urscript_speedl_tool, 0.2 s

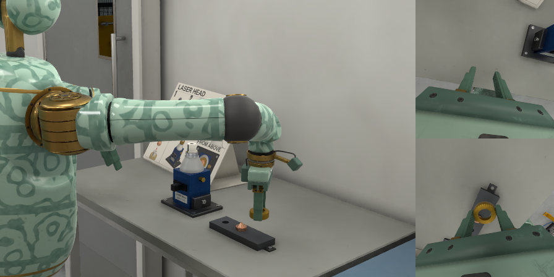R 132 542 1368, 0 100 1, -21 1 -98, 47. L -270 522 1683, 28 93 24, 64 0 -77, 40. Base. Camera 626, 0 25 97, 100 -1 0

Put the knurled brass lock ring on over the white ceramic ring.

speedl(in_tool([-0.081, -0.079, -0.204, -0.03, -0.01, -0.55]), a=5) # right
rq_move(166) # right
speedl(in_tool([0.000, 0.000, 0.000, 0.00, 0.00, 0.00]), a=5) # left
rq_move(162) # left
set_base([0.000, 0.000, 0.00])
